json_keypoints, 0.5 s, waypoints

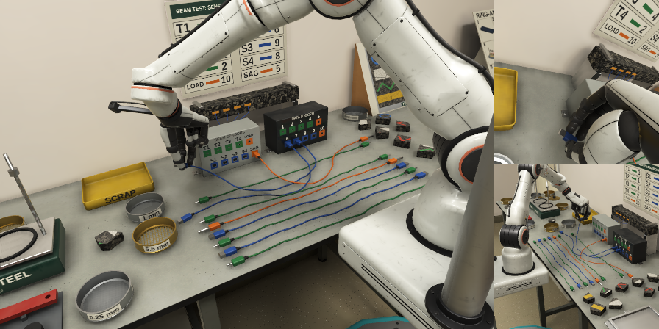R 607 387 101, 2 3 -100, 80 -61 0, 9, tips 22 53 175, 33 83 177, 8 83 177, -15 61 79, -31 59 73. Base. Camera -234 552 539, 80 -34 -49, -44 -90 -9
{"arm": {"points": [603.8, 383.1, 221.2, 595.1, 395.8, 101.3, 618.1, 378.4, 101.3], "thumb": [21.9, 53.0, 174.7], "index": [32.9, 83.5, 176.8], "middle": [8.2, 82.7, 177.0], "ring": [-14.6, 60.9, 79.5], "little": [-31.1, 59.2, 72.6]}, "base": [0.0, 0.0, 0.000]}

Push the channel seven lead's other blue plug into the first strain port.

{"arm": {"points": [593.8, 346.6, 237.8, 591.5, 357.1, 117.9, 602.2, 340.2, 117.9], "thumb": [24.1, 75.3, 166.4], "index": [31.1, 72.0, 172.8], "middle": [7.8, 71.4, 172.1], "ring": [-15.0, 61.5, 78.7], "little": [-30.1, 58.6, 73.3]}, "base": [0.1, 0.1, 0.000]}
